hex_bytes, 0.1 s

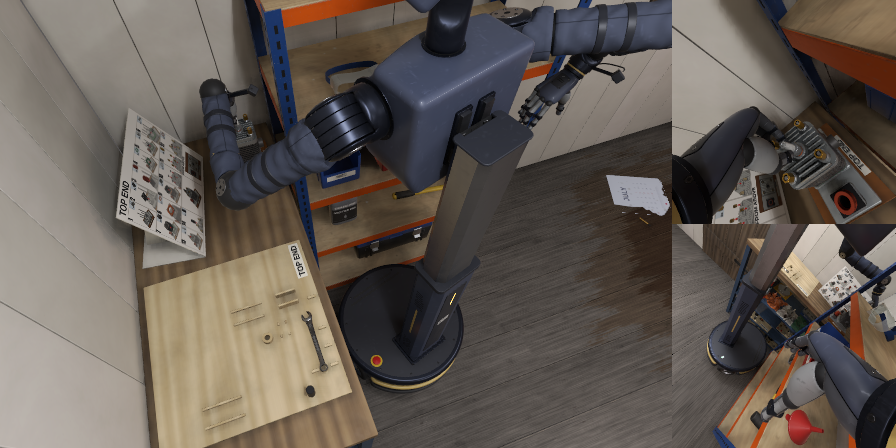R 579 892 948, 0 100 0, -88 0 -47, 96, tips 15 -12 123, 21 106 124, 4 106 125, -13 107 122, -28 104 102. L -356 931 1015, 0 100 -1, 20 -1 -98, 0, tips 15 -38 124, 16 -59 126, 6 -44 69, -10 -40 60, -21 -40 55. Base. Camera 1135, -3 83 55, 100 4 0

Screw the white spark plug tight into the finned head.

80080080080080080000080080080080080080080080080080080080080080080080D7FE8017F67FDA6AFF4800800800800800800800800800800800800800800800800800800
